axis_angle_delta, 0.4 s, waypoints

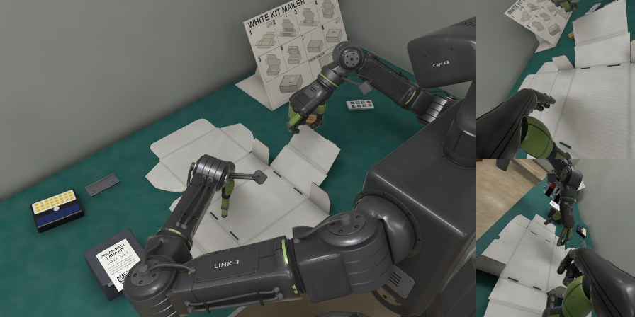R 438 -130 166, 0 8 -100, 21 97 8, 22, tips 17 21 106, 17 73 108, 6 44 74, -10 40 66, -21 39 59. L 458 121 85, -1 -2 -100, -69 72 0, 96, tips 15 12 123, 21 -106 124, 4 -106 125, -13 -107 122, -28 -104 102. Base. Camera -130 599 989, 53 -46 -71, -66 -75 0

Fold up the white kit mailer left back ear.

right position: 0.0 0.0 0.0; gripper: 2.2; thumb: 0.0 0.0 0.0; index: 0.0 0.0 0.0; middle: 0.0 0.0 0.0; ring: 0.0 0.0 0.0; little: 0.1 0.0 0.0
left position: 1.3 1.6 1.6; rotation: 0.00 0.01 1.00 20.4; thumb: 0.0 0.0 0.0; middle: 0.0 0.1 0.1
base: 0.0 0.0 0.0
